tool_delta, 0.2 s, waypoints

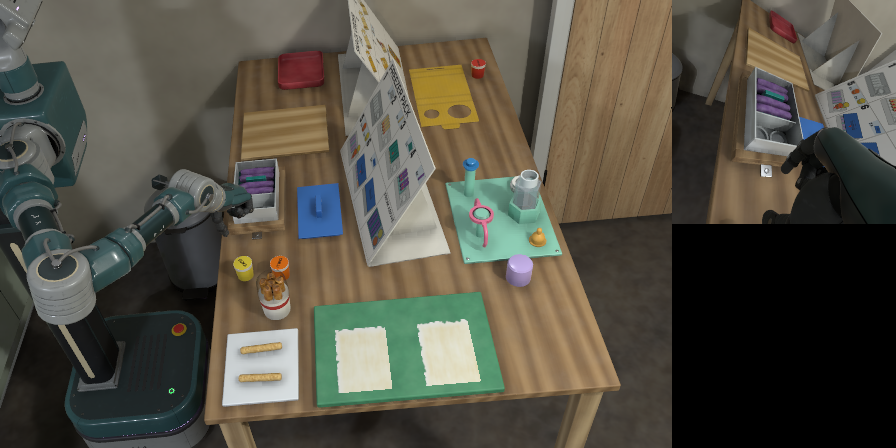R -324 1089 1112, 0 100 1, 43 -1 90, 27, tips 15 18 124, 15 77 125, 7 44 75, -10 40 66, -22 39 60. Base. Camera 1995, -6 71 71, 100 8 0

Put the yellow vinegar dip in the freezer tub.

R489487501500500532507t500495500i500504500m500500500r500500500l500500500 B500500500
